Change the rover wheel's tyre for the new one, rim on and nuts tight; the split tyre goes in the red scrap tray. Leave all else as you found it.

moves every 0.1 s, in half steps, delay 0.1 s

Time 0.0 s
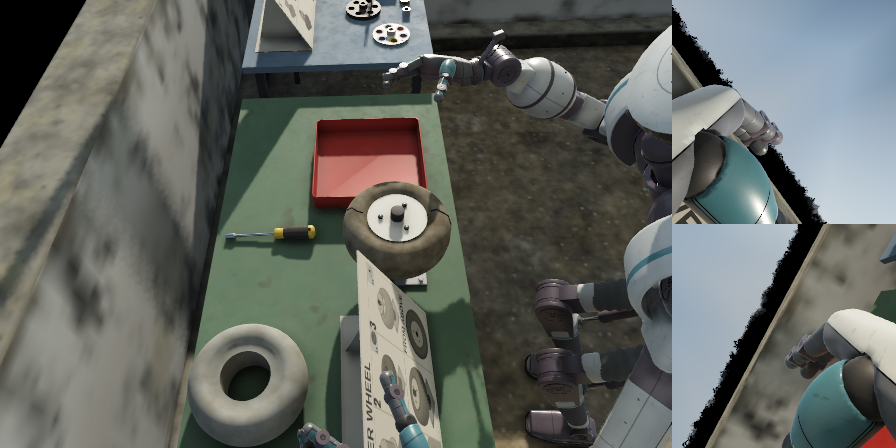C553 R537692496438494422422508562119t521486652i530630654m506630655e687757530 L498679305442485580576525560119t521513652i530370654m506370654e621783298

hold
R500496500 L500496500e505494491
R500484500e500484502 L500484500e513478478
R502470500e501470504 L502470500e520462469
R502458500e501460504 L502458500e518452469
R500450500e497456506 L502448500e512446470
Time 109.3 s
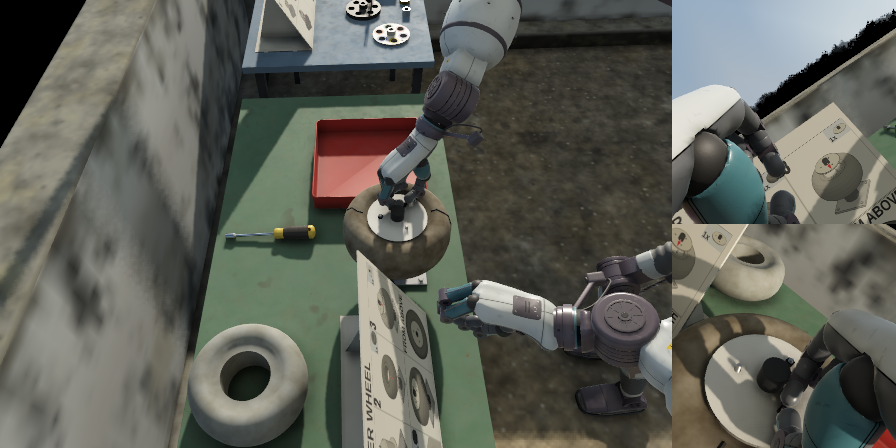C553 R527717427505599487407500464000t523546633i527570635m509556579e602617536 L541696346445583515580556478006t524461633i526423636m509445593e664638247

R504504500500536498500t500498500e496540504 Le500502500
R504502500500568498500t500498500i500502500
R504500502502586500500t500497500m500500501
R504498498504596502500t500498500i500502500e456516435
R506500496504602502500m500499506e448506413
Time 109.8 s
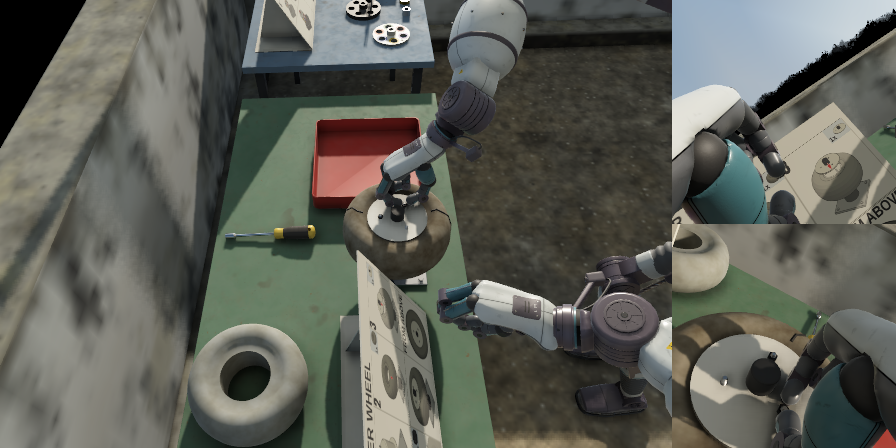C553 R528718427501599485400501498000t523544633i527572635m509556579e599625535 L541696346445583515580556478006t524461633i526423636m509445593e664638246

R506502494504602500500t501500500m500500507e446508399
R504502494504602500500m500500507e447512391
R504500494504604498500m500500507e453508391
R504500494504604498500m500499506
R502500492506602498500m500499505e468514399
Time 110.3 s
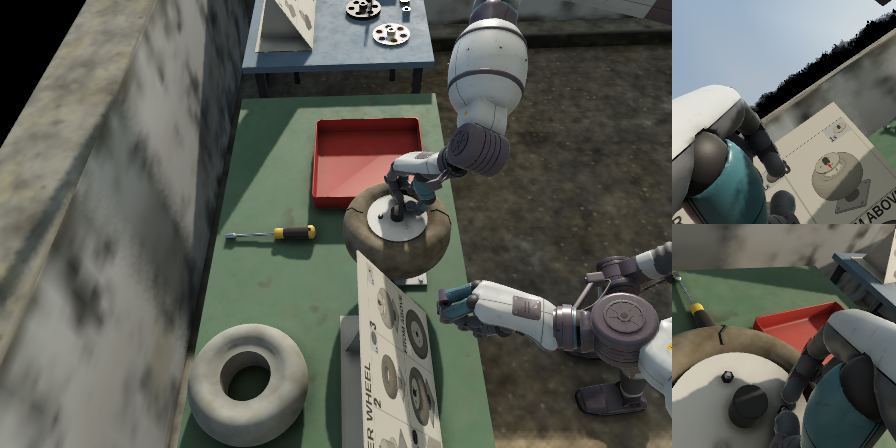C553 R529718427488599491448502586001t524543633i527574635m509555588e586628511 L541696346446583515580556478006t524461633i526423636m509445593e664638247

R502500492504576498500e478492418
R500498494504534498500i499500501e491486458
R502500500504508498500
hold
Ri500499500
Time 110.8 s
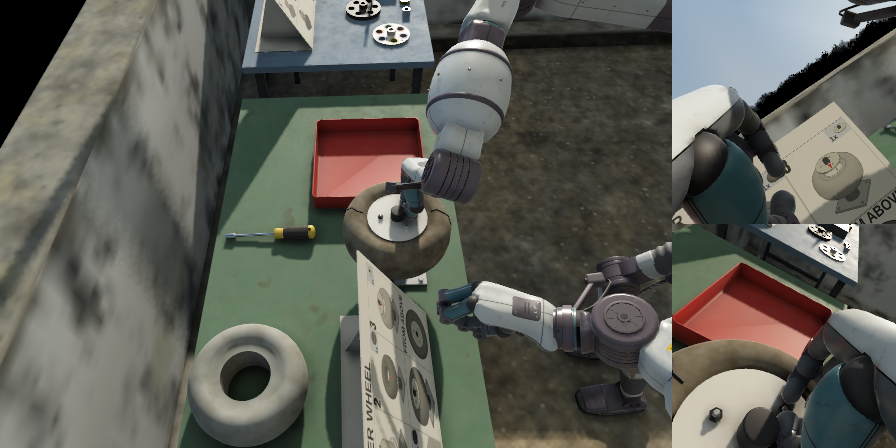C553 R529717426486599500499500600000t524543633i527574636m509554592e581629495 L541695346445583515580557478006t524461633i526423636m509445593e664638247

Rt501503501i501496500
Rt501504501i501494500
Rt501504500
Rt500504500i500499500
Rt500502498i500497498
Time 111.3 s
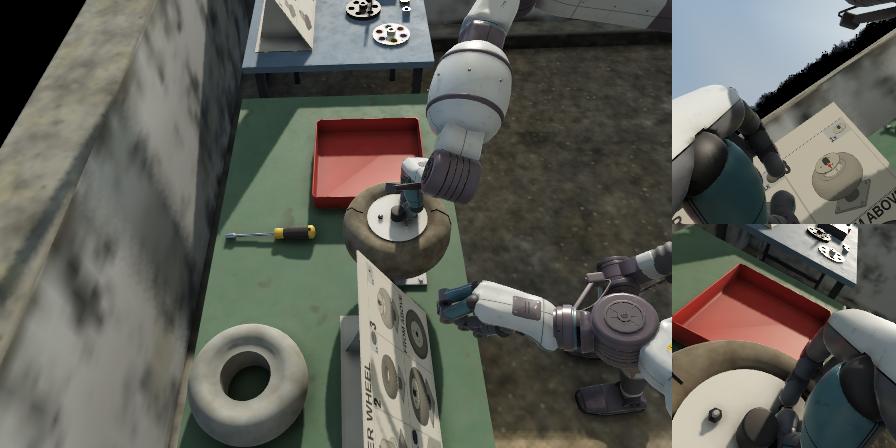C553 R529717426486599500499500600000t524546634i527570636m509554592e581629495 L541696346445583515580556478006t524461633i526423636m509445593e664638247

R498502502500498500500t500503497i500496497m500500498
Rt501504498i501495498m500500497
Rm500500496
Rt501505498i501495498m500500496
R500502500500498500500t501506497
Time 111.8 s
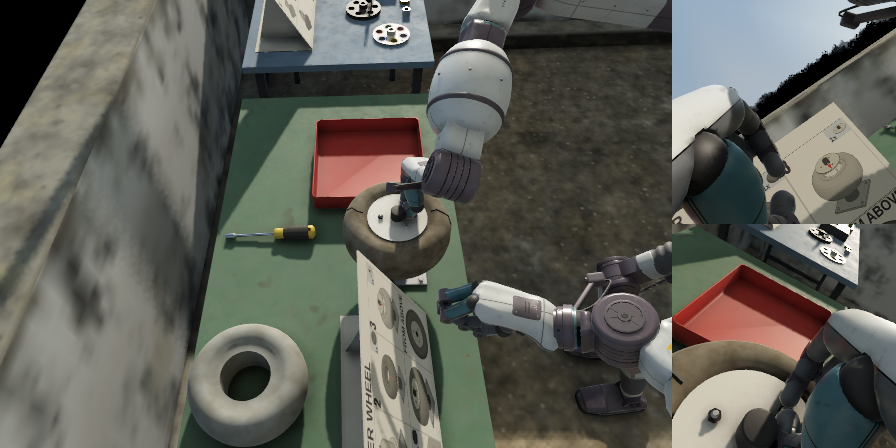C553 R529717426486599500498500600000t524545634i527569636m509554590e581629495 L541695346445583515580556478006t524461633i526423636m509445593e664638247

R498502502500472500500i501495497m500500497
R498502504498432500500e515472548
R496502506498406500500t501507497i501493497m500500497
R496502508498396500500e534466587
R496502506498394500500t501509496i501492496m500501497e542468597
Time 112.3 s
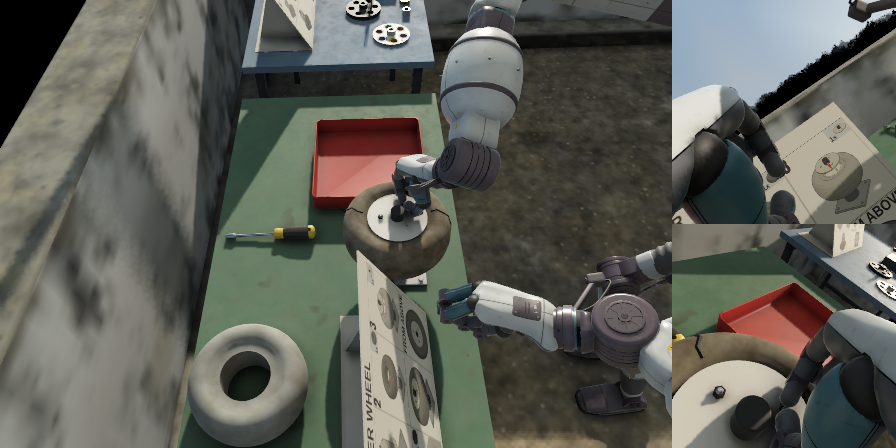C553 R529717426487599494457500590000t524545633i527570636m509554585e585624505 L541695346445582515580557478006t524461633i526423636m509445593e664638247

R494502504498394500500
R494502504498394500500t502510495i502491495m500501497e550492601
R496502502498396500500e550490587
R496502500496406500500e544490569
R498502500496420500500t502511495i502490495m500500498
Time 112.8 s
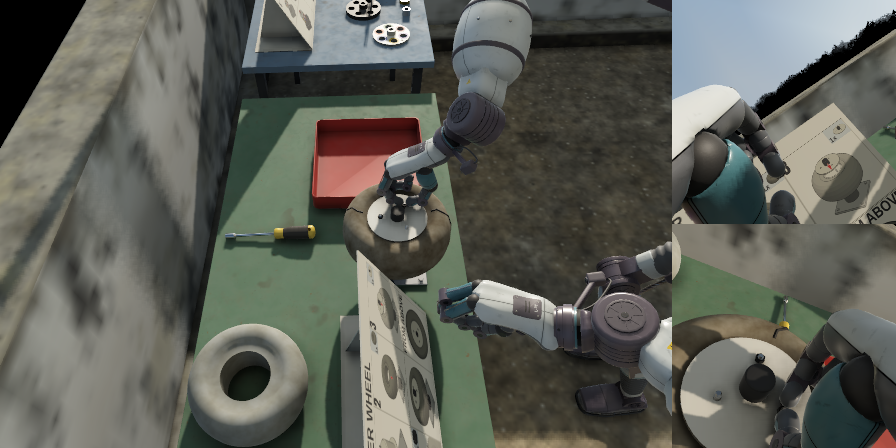C553 R528717427499599488401500513000t524545634i527569636m509555581e597618529 L541695346445582515580557478006t524461633i526423636m509445593e664638246

R498504498496430500500e518472518
R498502498496444500500e508460496
R500502500498470500500
hold
hold
